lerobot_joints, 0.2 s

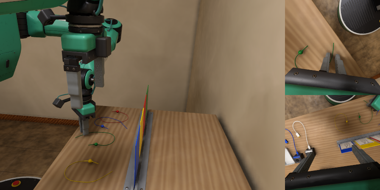R joints 103 44 -89 98 101 -98 55, 594 -224 296, 0 0 -100, 0 100 0, 110. L joints 87 23 -111 113 78 -71 140, 449 37 19, -1 0 -100, -73 68 0, 15. Torso joints 619. Camera 769 -623 465, -14 91 -38, 99 17 4
{"right_j1.pos": 103.2, "right_j2.pos": 43.8, "right_j3.pos": -89.0, "right_j4.pos": 98.2, "right_j5.pos": 100.8, "right_j6.pos": -98.5, "right_j7.pos": 55.3, "right_grip.pos": 100, "left_j1.pos": 87.1, "left_j2.pos": 22.7, "left_j3.pos": -110.8, "left_j4.pos": 113.4, "left_j5.pos": 78.4, "left_j6.pos": -71.1, "left_j7.pos": 140.3, "left_grip.pos": 14, "t1.pos": 618.7}

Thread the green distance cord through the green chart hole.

{"right_j1.pos": 103.2, "right_j2.pos": 43.8, "right_j3.pos": -89.0, "right_j4.pos": 98.2, "right_j5.pos": 100.8, "right_j6.pos": -98.5, "right_j7.pos": 55.3, "right_grip.pos": 100, "left_j1.pos": 86.3, "left_j2.pos": 22.6, "left_j3.pos": -111.2, "left_j4.pos": 112.9, "left_j5.pos": 77.5, "left_j6.pos": -70.7, "left_j7.pos": 140.3, "left_grip.pos": 14, "t1.pos": 618.7}
